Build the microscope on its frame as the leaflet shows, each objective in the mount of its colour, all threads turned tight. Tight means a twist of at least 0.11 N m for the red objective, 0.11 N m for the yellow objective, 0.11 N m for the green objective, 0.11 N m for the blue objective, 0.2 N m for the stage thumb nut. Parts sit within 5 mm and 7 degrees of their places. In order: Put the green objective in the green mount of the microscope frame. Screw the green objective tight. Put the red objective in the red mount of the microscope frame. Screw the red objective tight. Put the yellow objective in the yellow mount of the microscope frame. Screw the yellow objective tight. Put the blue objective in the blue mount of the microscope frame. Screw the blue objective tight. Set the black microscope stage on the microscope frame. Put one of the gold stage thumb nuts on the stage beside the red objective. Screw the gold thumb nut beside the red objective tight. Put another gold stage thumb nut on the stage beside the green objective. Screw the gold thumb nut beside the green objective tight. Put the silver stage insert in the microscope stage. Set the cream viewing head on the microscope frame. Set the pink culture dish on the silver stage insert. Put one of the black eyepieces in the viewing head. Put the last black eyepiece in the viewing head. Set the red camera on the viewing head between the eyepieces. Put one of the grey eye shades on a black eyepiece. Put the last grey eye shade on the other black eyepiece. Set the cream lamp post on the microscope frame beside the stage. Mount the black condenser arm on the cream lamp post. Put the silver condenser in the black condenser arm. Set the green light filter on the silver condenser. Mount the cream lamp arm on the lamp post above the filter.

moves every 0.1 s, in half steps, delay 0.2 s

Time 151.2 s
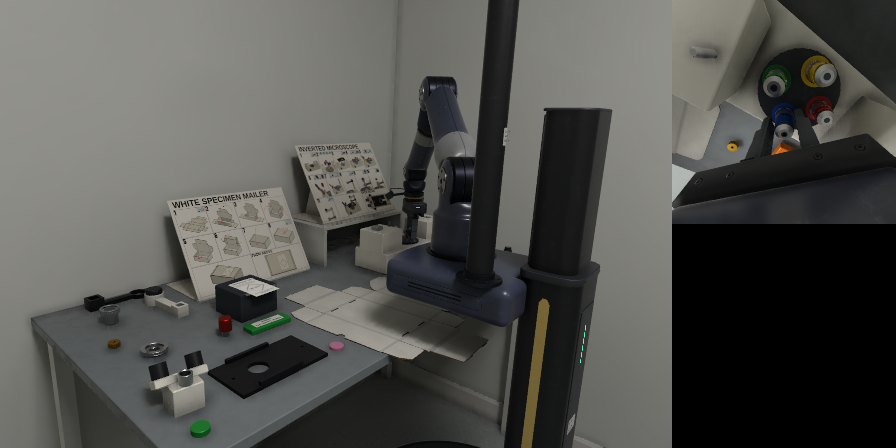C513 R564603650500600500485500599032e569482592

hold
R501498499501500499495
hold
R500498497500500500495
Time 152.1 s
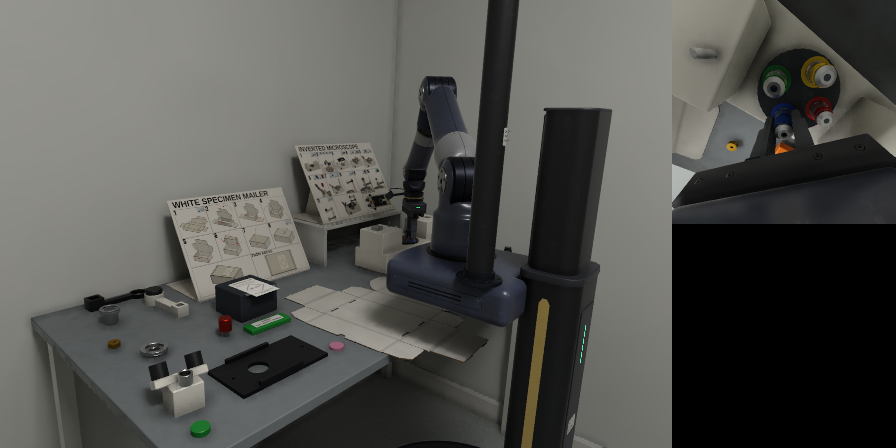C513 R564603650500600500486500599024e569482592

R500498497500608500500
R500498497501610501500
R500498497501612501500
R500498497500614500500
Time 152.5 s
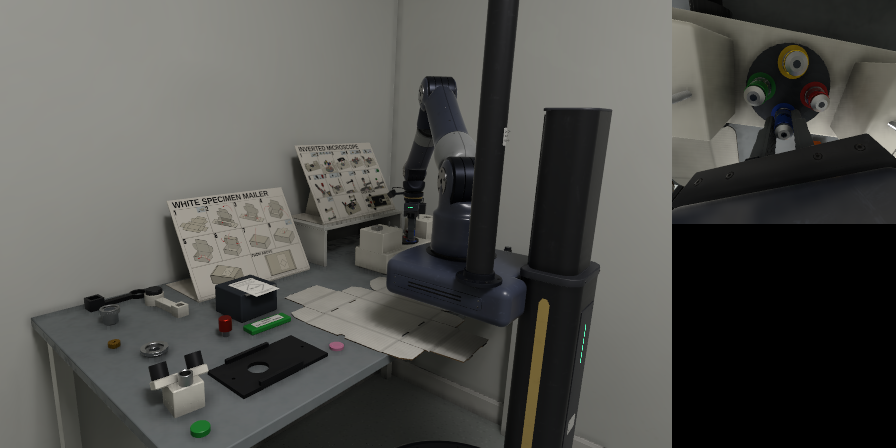C513 R564603650500600500547500588024e569482592

R500498497500612500500
R500498497500612500500
R501498499500612500500
R501498499500610500500
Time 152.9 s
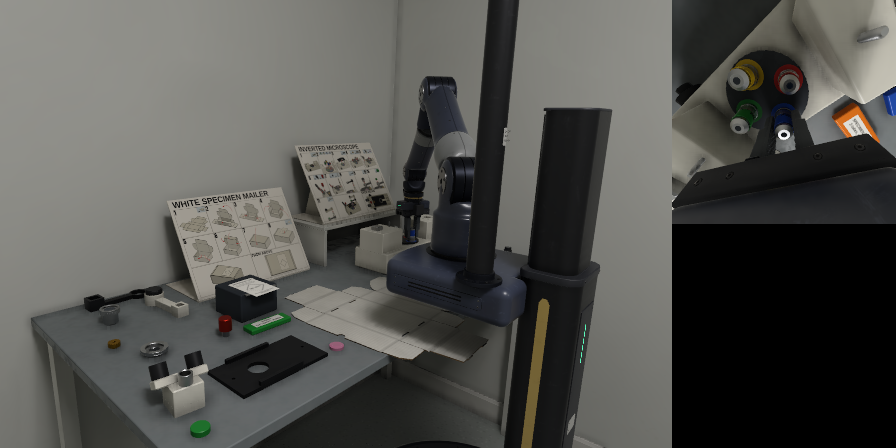C513 R564603650500600500597500524024e569482592

R501498499500612500500
R501498499500612500500
R501498499501610499500
R500498497501610499500
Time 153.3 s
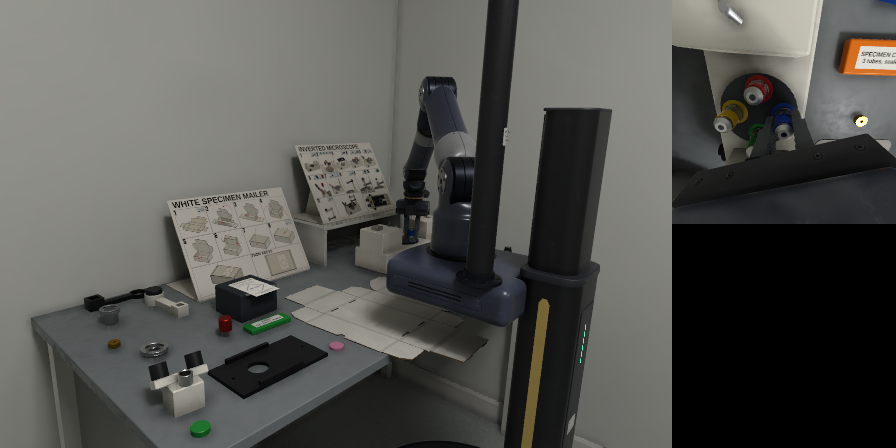C513 R564603650500600500583500444024e569483592

R500498497500612500500
R500498497500612500500
R501498499500610500500
R501498499500610500500
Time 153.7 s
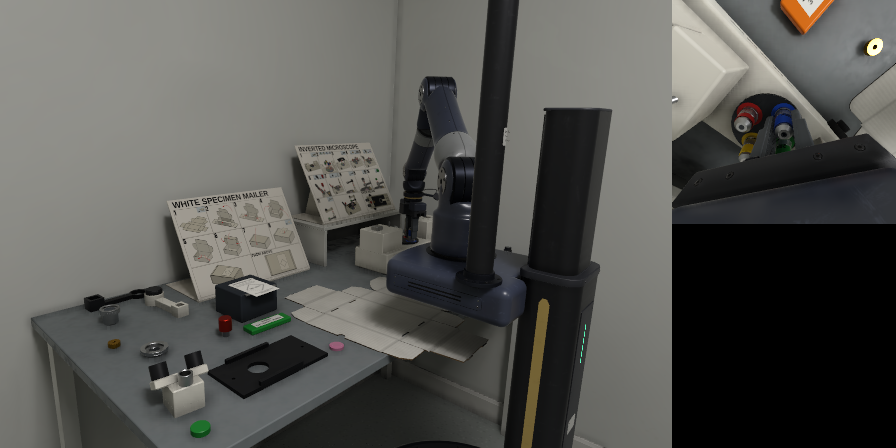C513 R564603650500600500515500401024e569483592

R500498497500612500500
R500498497500612500500
R500498497501612499500
R500498497501606499500
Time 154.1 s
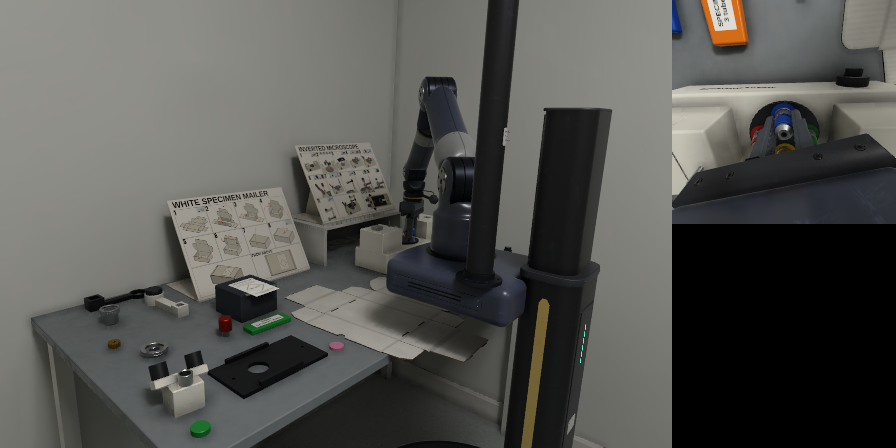C513 R564603650500600500438499422024e569483592

R500498497500566500500
R500498497500524500500
hold
hold
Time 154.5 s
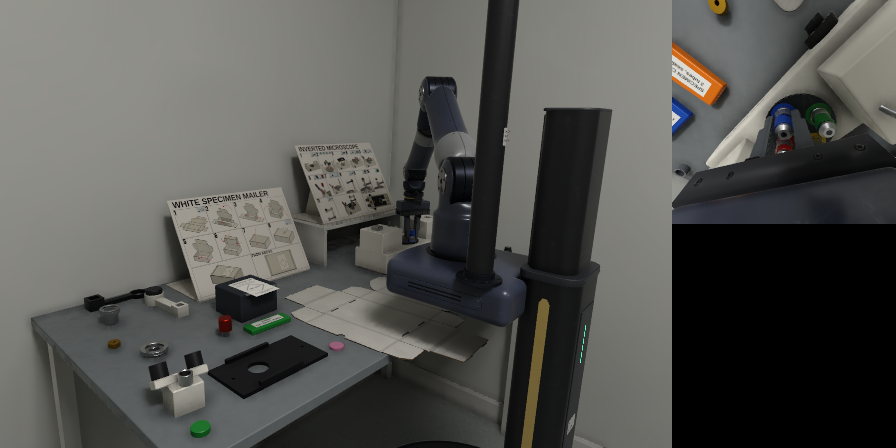C513 R564603650500600500404500471024e569483592

R500498497500500500510
R500498497500500500508
hold
hold
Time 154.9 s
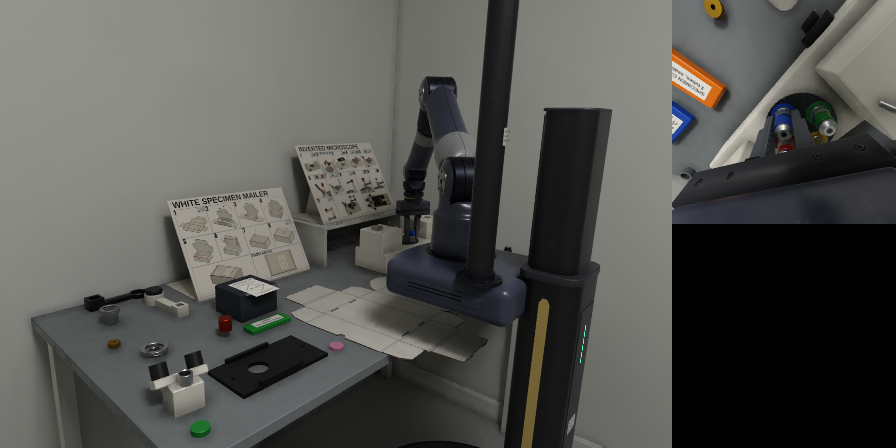C513 R564603650500600500404500472032e569482592

R501498499500492500500
R501498499500456500500
R500498500500416500500
R500498500500398500500
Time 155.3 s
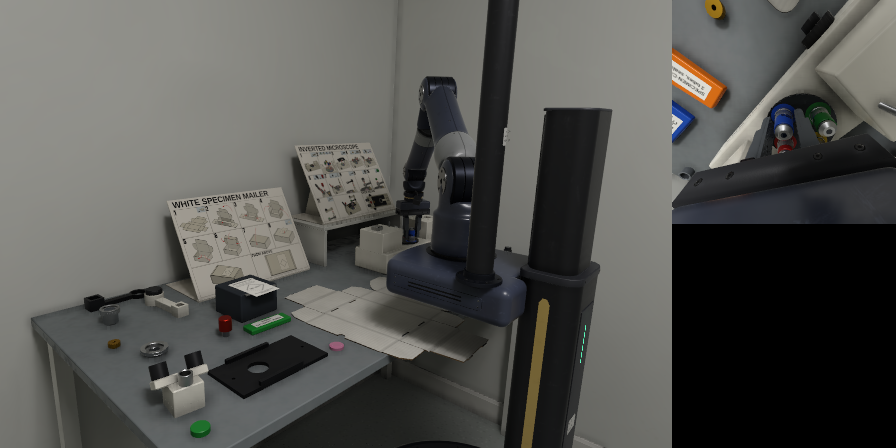C513 R564603649500600500406500466032e569482592

R500500497500396500500
R500500497500396500500
R501498499500394500500
R500498500500392500500
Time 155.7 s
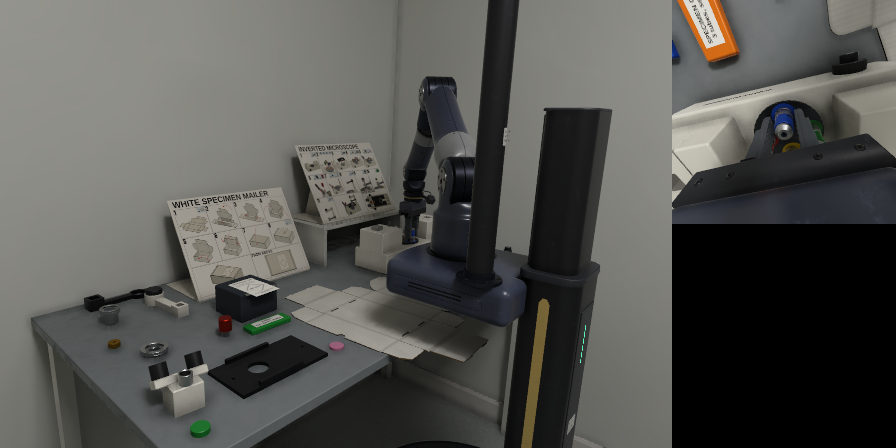C513 R564603649500600500454500411032e569482592

R501498499500394500500
R500498497500394500500
R500498497500396500500
R499500499500394500500
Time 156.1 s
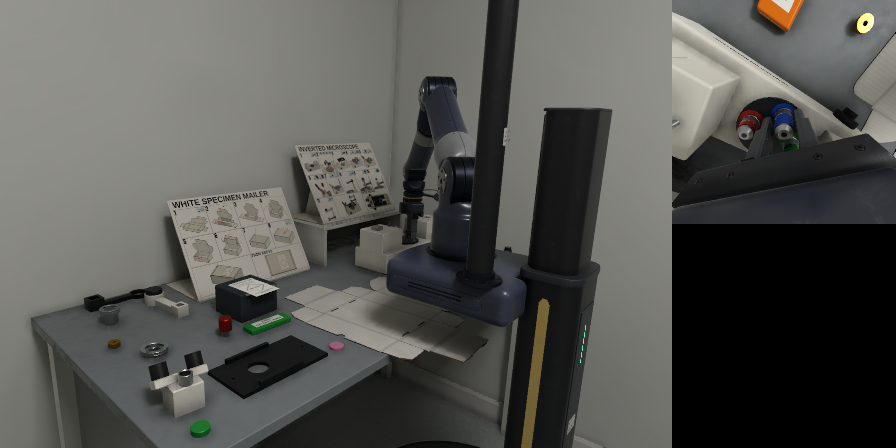C513 R564603650500600500531500405032e569482592

R500500500500394500500
R501498499500396500500
R501498499499396499500
R500498497499394499500
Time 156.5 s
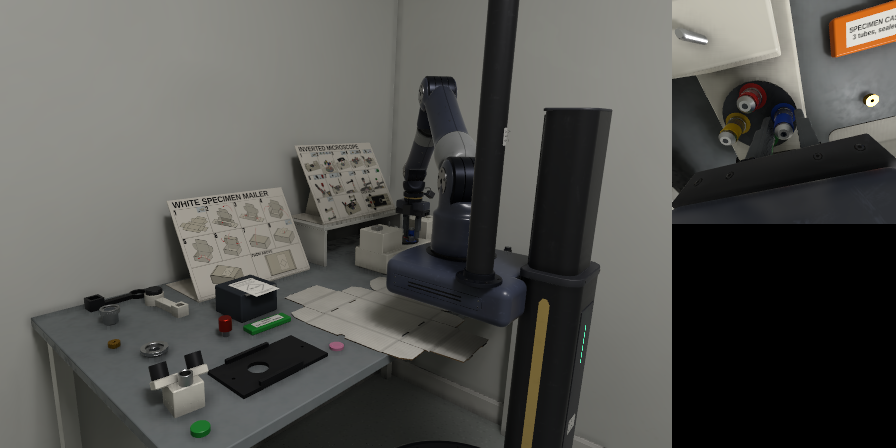C513 R564603650500600500589500455032e569482591

R499500499500396500500
R501498499500394500500
R501498499500394500500
R501498499500396500500
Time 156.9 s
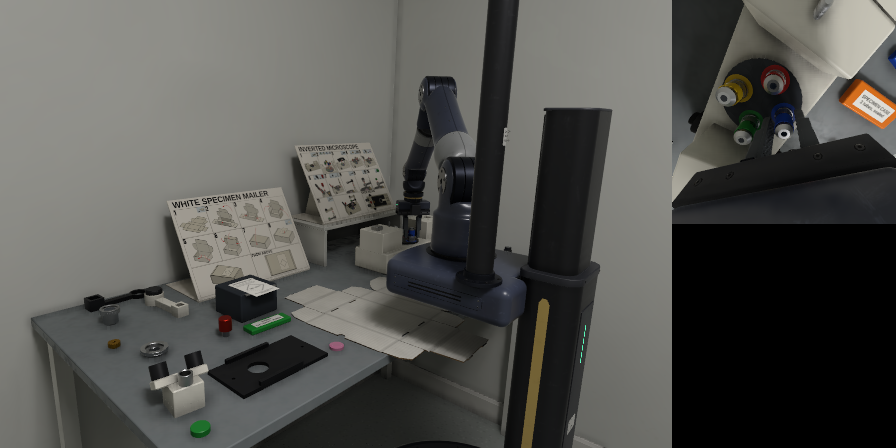C513 R564603650500600500595500532032e569482592

R499500499500394500500
R499500499499392499500
R500498497499394499500
R501498499500396500500
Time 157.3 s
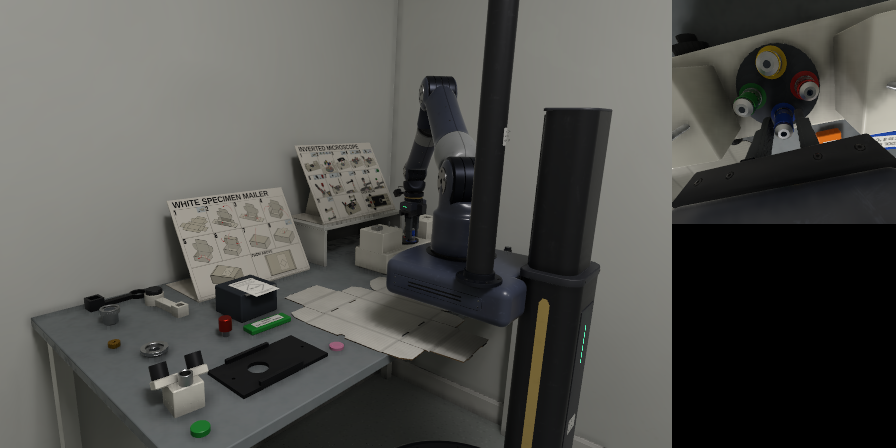C513 R564603650500600500544500590032e569482592

R501498499500404500500
R501498499500440500500
R499498499500478500500
hold
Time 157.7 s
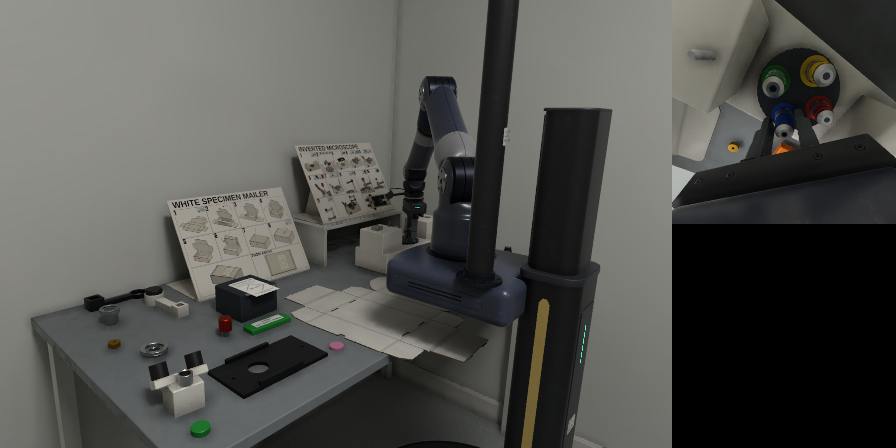C513 R564603650500600500473500596032e569482592

R500500500500500500468
R501500499
hold
hold
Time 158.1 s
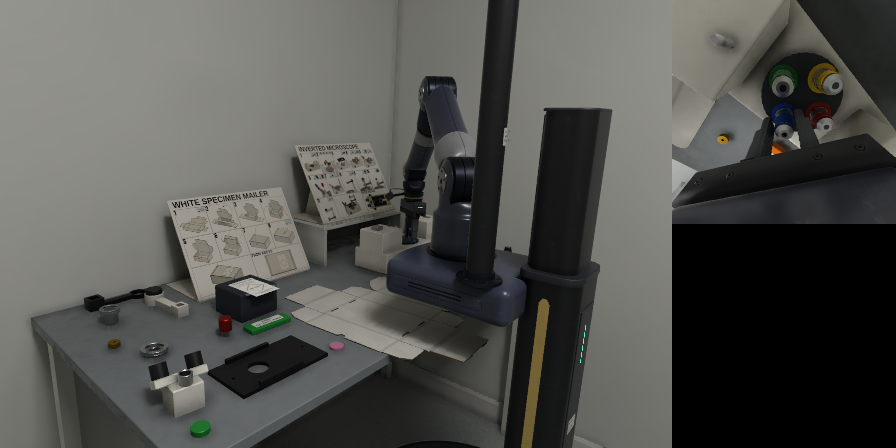C513 R564603650500600500469500595026e569482592

hold
hold
R500498497500542500500
R500498497500586500500
R500498497500602500500
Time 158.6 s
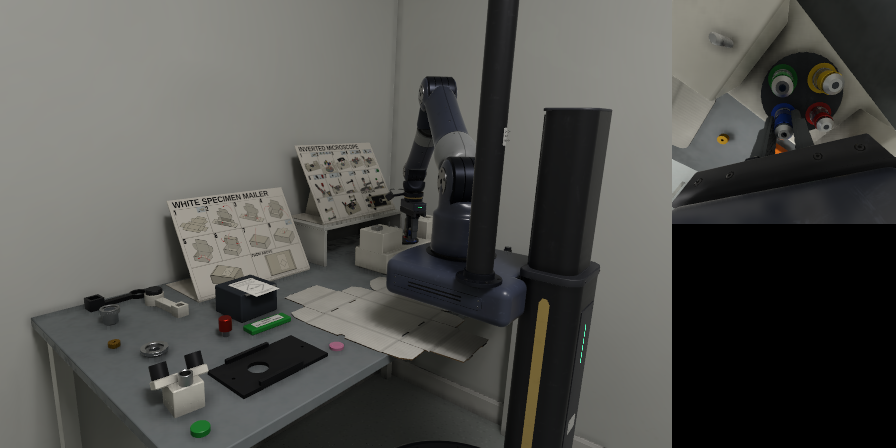C513 R564603650500600500473500596024e569482592

R500498497500604500500
R500498497500604500500
R500498497500606500500
R500498497501604499500
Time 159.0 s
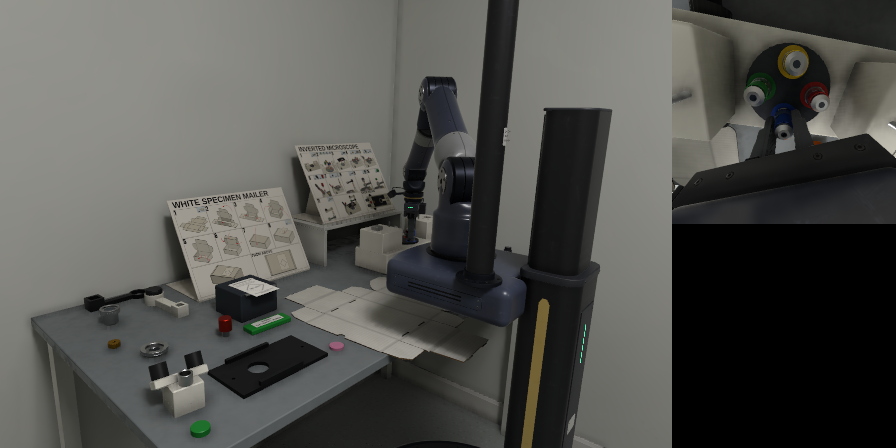C513 R564603650500600500546500589024e569483592

R500498497501602499500
R501498499501606499500
R501498499501604499500
R501498499501604499500
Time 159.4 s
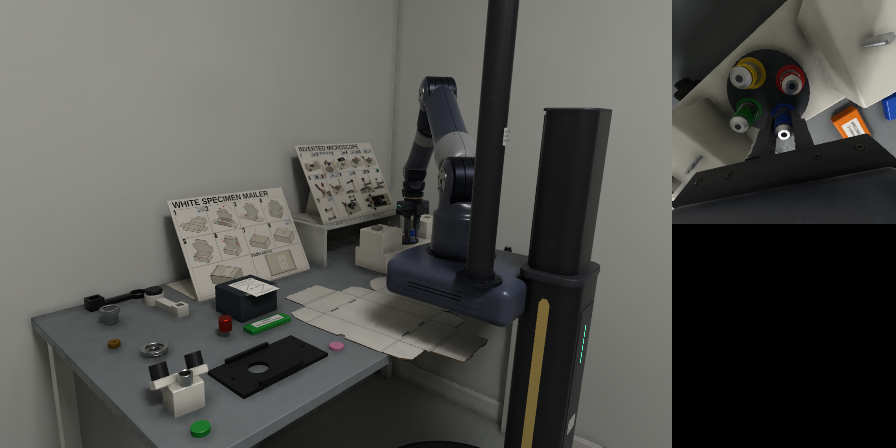C513 R564603650500600500595500530024e569483592

R501498499501604499500
R501498499501604499500
R501498499501606499500
R500498497500604500500
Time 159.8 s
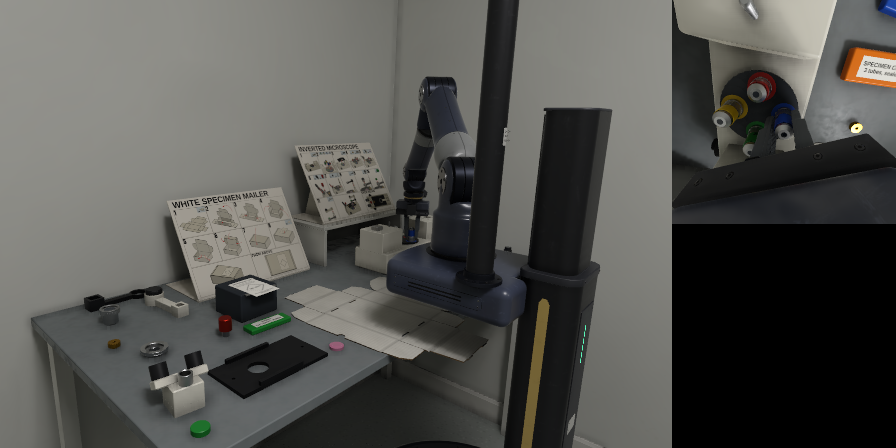C513 R564603650500600500589500455024e569483592

R500498497500604500500
R500498497500606500500
R500498497500604500500
R501498499500604500500
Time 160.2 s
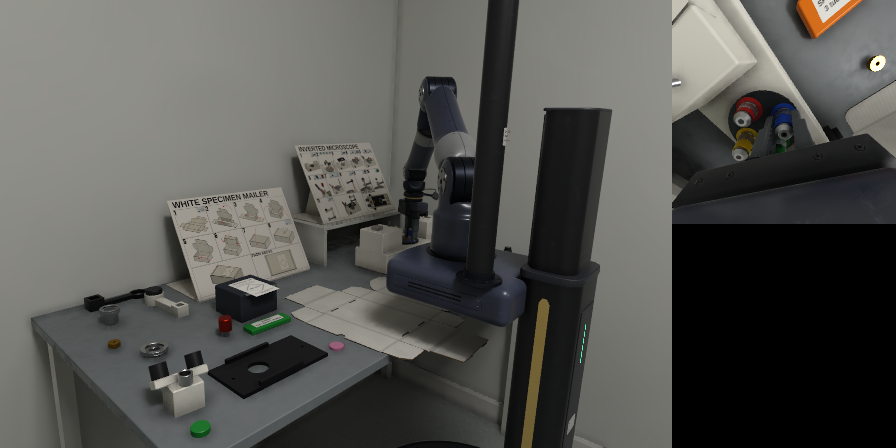C513 R564603650500600500531500405024e569483592

R501498499500606500500
R500498497500604500500
R500498497500602500500
R500498497500584500500
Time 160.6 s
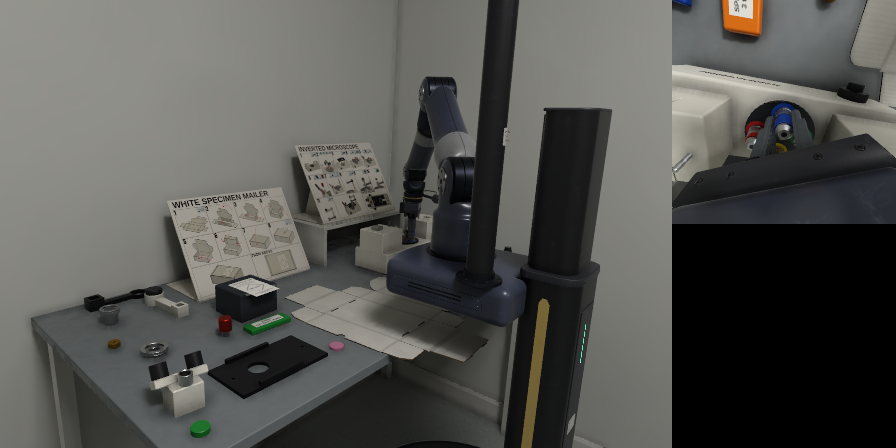C513 R564603650500600500456500410024e569483592

R500498497500562500500
R500498497500542500500
R501498499500526500500
R500498500500514500500
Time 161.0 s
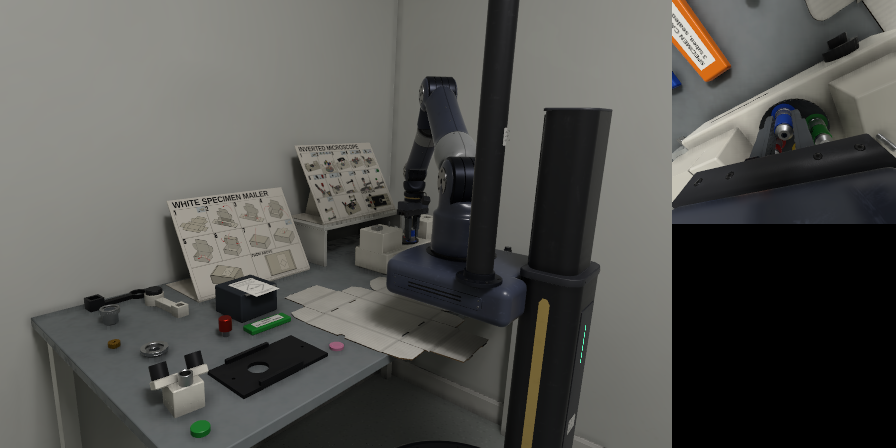C513 R564603650500600500416500446024e569482592

R500498500
hold
hold
hold
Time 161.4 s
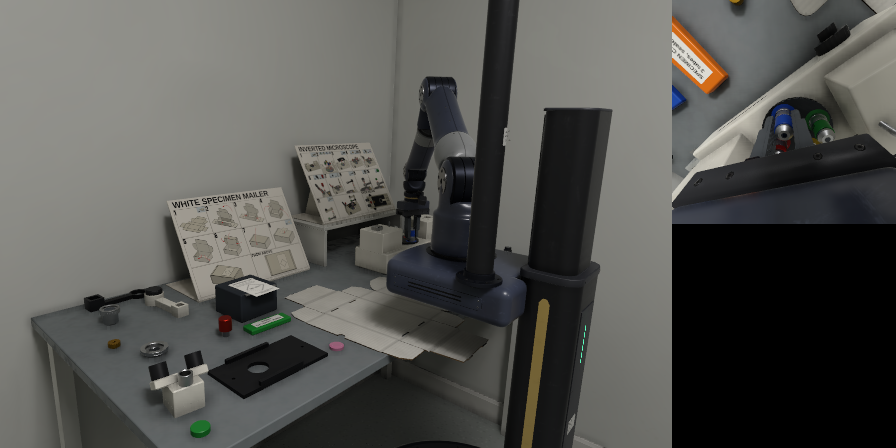C513 R564603649500600499412500452023e569483592

R500498500500502500510
R500498500500502500508
hold
hold
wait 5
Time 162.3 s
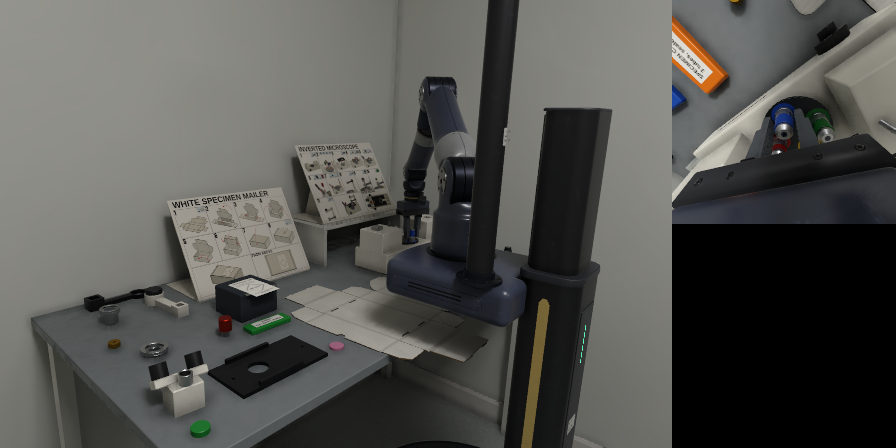C513 R564603650500600500412500453031e569483592

hold
R500470497
R499440496500498500503
R492418486501492499500
R484416471500484500503
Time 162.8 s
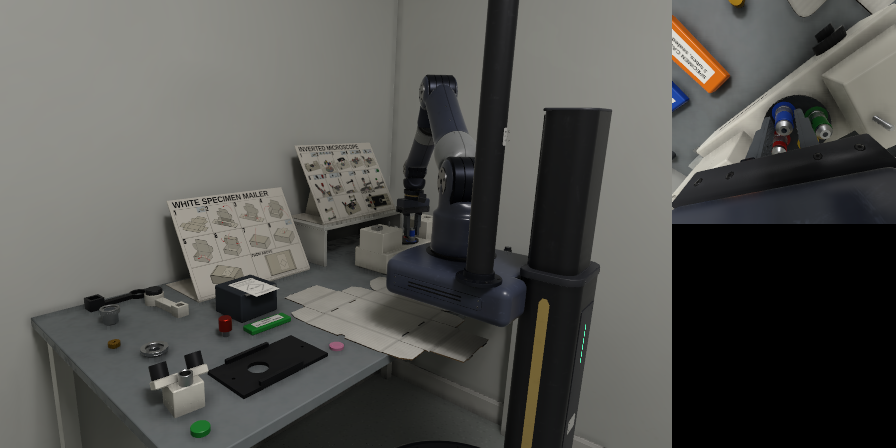C513 R564597650500600500412500452034e569479589

R467426446500476500500
R454444423500474500503
R446462411500472500500
R443476408500472500503
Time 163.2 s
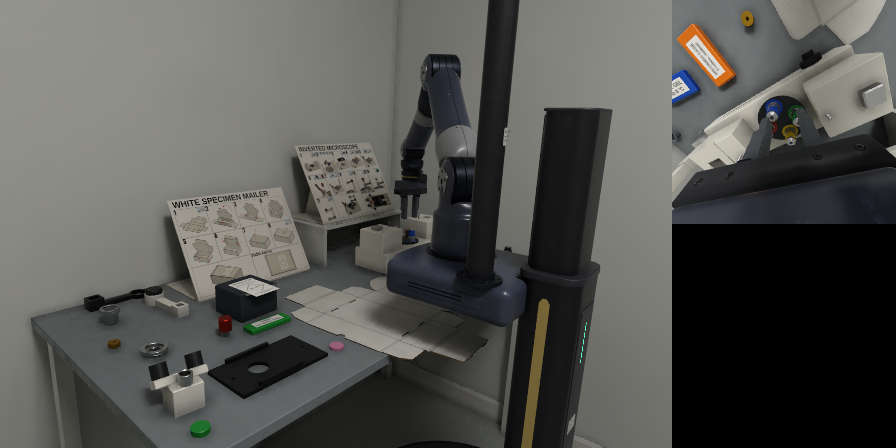C513 R557581639500600500421500439040e566466576

R442486407499472501500
R443490406499474501504
R443496406499474501500
R440498405499472499503
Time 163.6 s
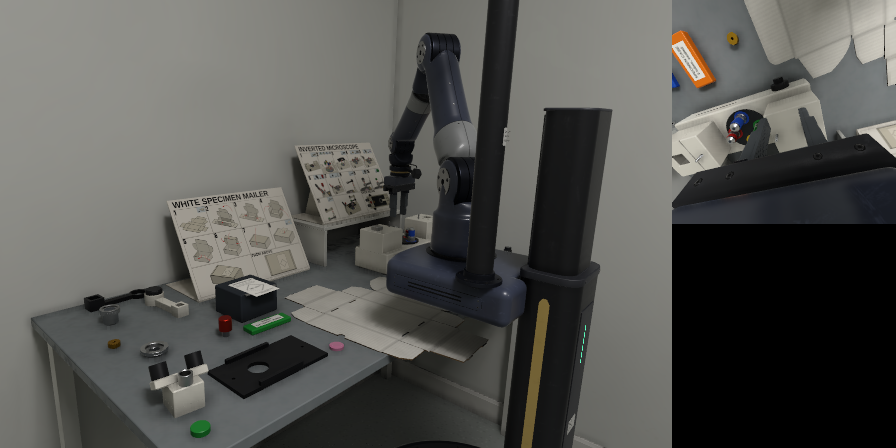C513 R545578619500600500435500424047e561457563

R442502407499472499500
R442504404499472501503
R443506406499472501500
R442508407499474501500
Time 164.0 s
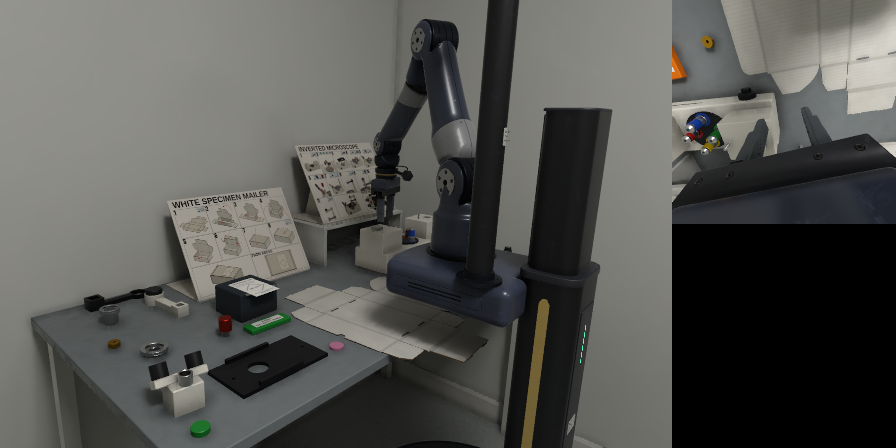C513 R532578598500600500452500412053e556452552

R440510405499472501500
R440510405499472501500
R440512405499472501500
R440514408499472501503
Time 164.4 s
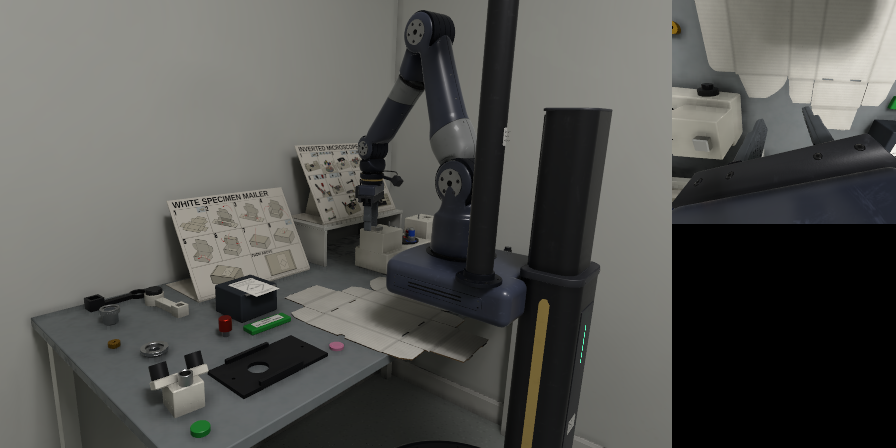C513 R520580577501600500472500404053e550450543

R442516407499472501500
R440516408499474501500
R442516407499474501500
R440518408499472501500
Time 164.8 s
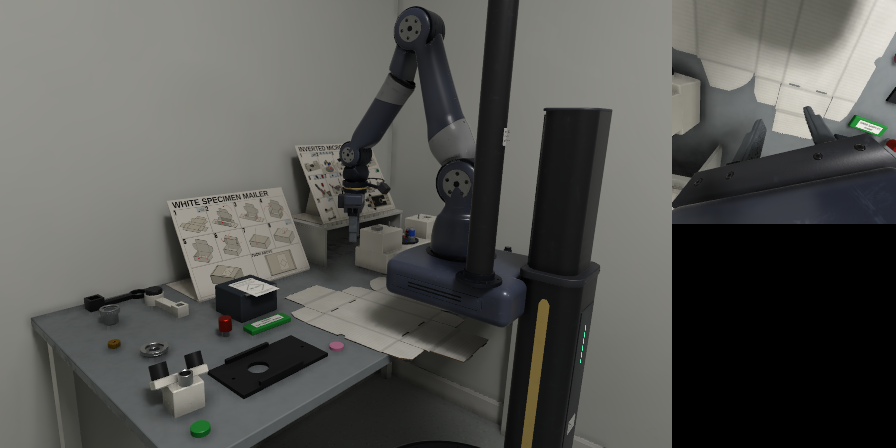C513 R507583557501600500492500400056e543451536

R440520408499472501500
R440520408499474501500
R440520408499474501500
R440522405499472501500
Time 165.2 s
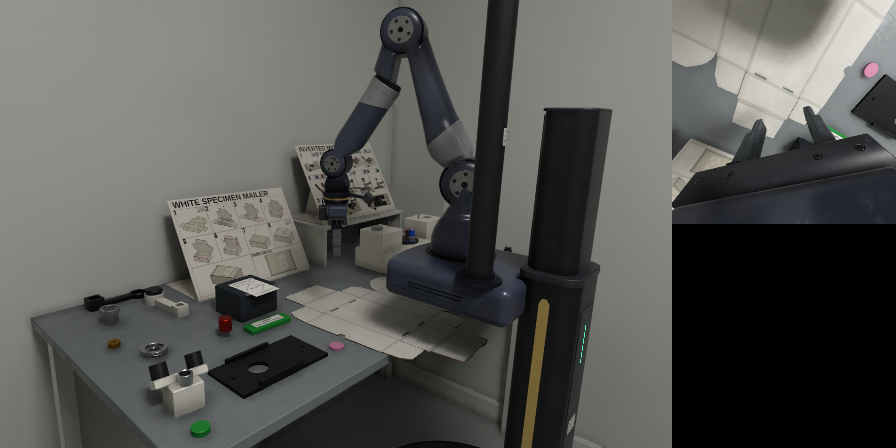C513 R495587537500600500513500401056e533453527

R442524410499472501500
R439524407499472501500
R442524410499474501500
R442526410499474501500
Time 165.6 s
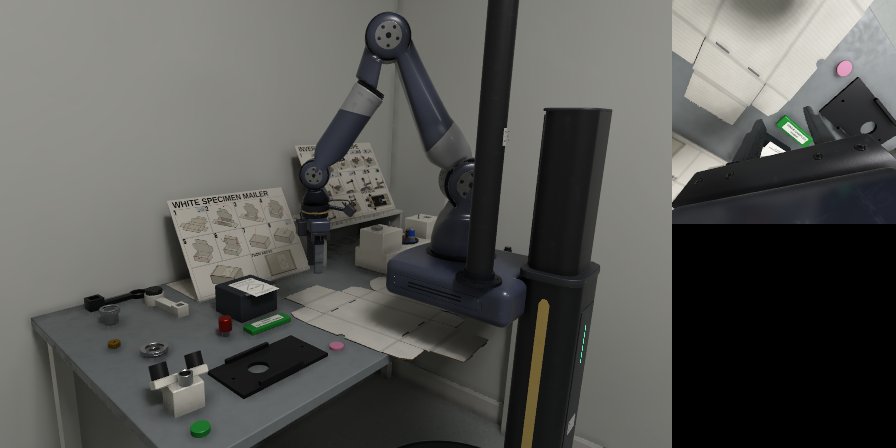C513 R482592516500600500534500406056e522459517

R442528410499472501500
R442528410499472501500
R443528411500472500500
R443530411500472500500
